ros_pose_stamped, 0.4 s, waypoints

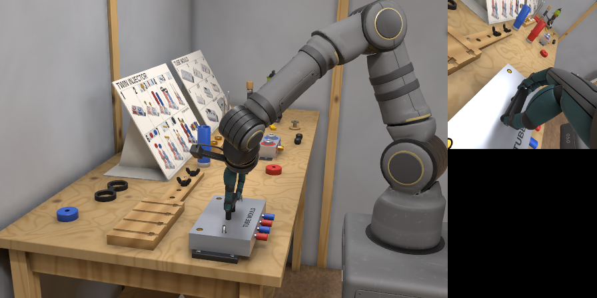R 409 33 81, 15 -1 -99, -1 -100 1, 48, tips 12 11 105, 20 71 106, 5 71 105. Base. Camera 218 947 476, 21 -93 -29, -97 -23 2
pose: {position: {x: 0.4090, y: 0.0327, z: 0.0807}, orientation: {x: 0.997, y: -0.004, z: 0.074, w: 0.007}}
gripper: {position: 0.0477}
thumb: {thumb_x: 0.0125, thumb_y: 0.0106, thumb_z: 0.1047}
index: {index_x: 0.0202, index_y: 0.0706, index_z: 0.1055}
middle: {middle_x: 0.0047, middle_y: 0.0712, middle_z: 0.1048}
base: {forward: 0.0000, left: 0.0000, turn_left: 0.000}

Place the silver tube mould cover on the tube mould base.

pose: {position: {x: 0.4071, y: 0.0323, z: 0.0827}, orientation: {x: 0.997, y: -0.004, z: 0.073, w: 0.007}}
gripper: {position: 0.0327}
thumb: {thumb_x: 0.0155, thumb_y: 0.0476, thumb_z: 0.0927}
index: {index_x: 0.0182, index_y: 0.0485, index_z: 0.1015}
middle: {middle_x: 0.0047, middle_y: 0.0492, middle_z: 0.0998}
base: {forward: 0.0001, left: 0.0001, turn_left: 0.000}
